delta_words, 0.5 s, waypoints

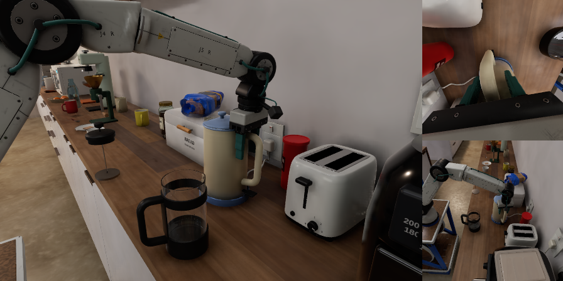R 90 273 670, -6 100 5, -67 0 -74, 52. Camera 436, -1 34 94, 100 2 0

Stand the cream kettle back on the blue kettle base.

R right 0 tipaway 0 close 38
